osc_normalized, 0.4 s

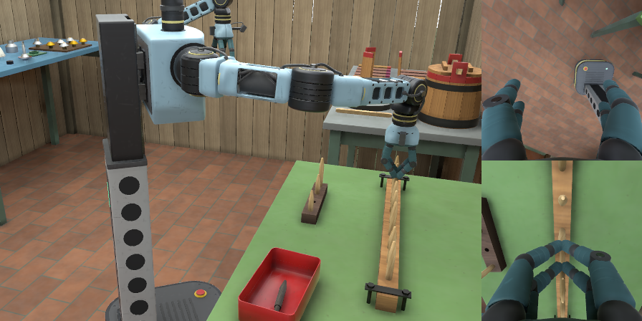R 568 -365 135, 1 1 -100, 82 -58 1, 0, tips 18 -4 130, 19 5 131, -19 6 131, -19 -6 131. L 306 399 305, 0 0 -100, 0 -100 0, 112, tips 19 66 131, 19 -66 131, -19 -66 131, -19 66 131. Base. Camera -198 -1351 642, 29 88 -38, 95 -31 1

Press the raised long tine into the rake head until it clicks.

[-0.002, -0.001, -0.011, 0.000, 0.000, 0.000, 1.00, 0.000, 0.000, 0.000, 0.000, 0.000, 0.000, 0.000, 0.000, 0.000, 0.000, 0.000, 0.000, 0.000, 0.000, 0.000, 0.000, 0.000, 0.000, -1.00, 0.000, 0.000, 0.000, 0.000, 0.000, 0.000, 0.000, 0.000, 0.000, 0.000, 0.000, 0.000, 0.000, 0.000, 0.000]
